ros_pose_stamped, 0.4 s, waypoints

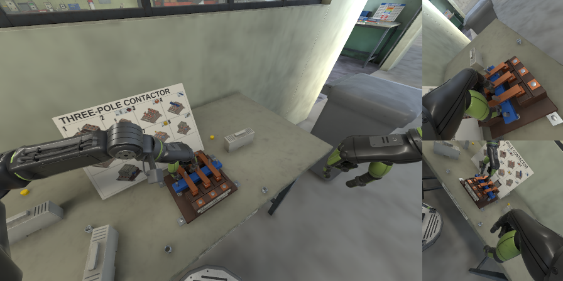R 336 -276 212, 0 0 -100, 43 90 0, 18, tips 15 24 124, 15 70 125, 6 44 74, -10 40 66, -21 39 60. L 385 117 109, 1 -2 -100, -65 76 -2, 18, tips 14 -24 124, 15 -69 125, 7 -44 71, -10 -40 64, -22 -39 58. Base. Camera 103 7 535, 72 7 -69, 9 -100 0
right_pose: {position: {x: 0.3358, y: -0.2762, z: 0.2120}, orientation: {x: -0.223, y: -0.975, z: -0.002, w: 0.001}}
right_gripper: {position: 0.0184}
right_thumb: {thumb_x: 0.0149, thumb_y: 0.0237, thumb_z: 0.1242}
right_index: {index_x: 0.0151, index_y: 0.0703, index_z: 0.1255}
right_middle: {middle_x: 0.0060, middle_y: 0.0438, middle_z: 0.0745}
right_ring: {ring_x: -0.0098, ring_y: 0.0402, ring_z: 0.0661}
right_little: {little_x: -0.0210, little_y: 0.0387, little_z: 0.0599}
left_pose: {position: {x: 0.3847, y: 0.1167, z: 0.1092}, orientation: {x: -0.346, y: 0.938, z: -0.011, w: 0.003}}
left_gripper: {position: 0.0177}
left_thumb: {thumb_x: 0.0144, thumb_y: -0.0241, thumb_z: 0.1245}
left_index: {index_x: 0.0153, index_y: -0.0695, index_z: 0.1252}
left_middle: {middle_x: 0.0065, middle_y: -0.0440, middle_z: 0.0707}
left_ring: {ring_x: -0.0099, ring_y: -0.0401, ring_z: 0.0636}
left_little: {little_x: -0.0216, little_y: -0.0391, little_z: 0.0576}
base: {forward: 0.0000, left: 0.0000, turn_left: 0.000}

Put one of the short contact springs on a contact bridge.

right_pose: {position: {x: 0.3358, y: -0.2764, z: 0.2120}, orientation: {x: -0.223, y: -0.975, z: -0.001, w: 0.000}}
right_gripper: {position: 0.0180}
right_thumb: {thumb_x: 0.0150, thumb_y: 0.0236, thumb_z: 0.1242}
right_index: {index_x: 0.0148, index_y: 0.0696, index_z: 0.1253}
right_middle: {middle_x: 0.0057, middle_y: 0.0440, middle_z: 0.0741}
right_ring: {ring_x: -0.0098, ring_y: 0.0403, ring_z: 0.0661}
right_little: {little_x: -0.0207, little_y: 0.0386, little_z: 0.0600}
left_pose: {position: {x: 0.3911, y: 0.0418, z: 0.1340}, orientation: {x: -0.342, y: 0.939, z: -0.018, w: -0.025}}
left_gripper: {position: 0.0180}
left_thumb: {thumb_x: 0.0147, thumb_y: -0.0238, thumb_z: 0.1245}
left_index: {index_x: 0.0154, index_y: -0.0697, index_z: 0.1252}
left_middle: {middle_x: 0.0066, middle_y: -0.0440, middle_z: 0.0727}
left_ring: {ring_x: -0.0099, ring_y: -0.0400, ring_z: 0.0662}
left_little: {little_x: -0.0216, little_y: -0.0391, little_z: 0.0596}
base: {forward: 0.0000, left: 0.0003, turn_left: -0.001}
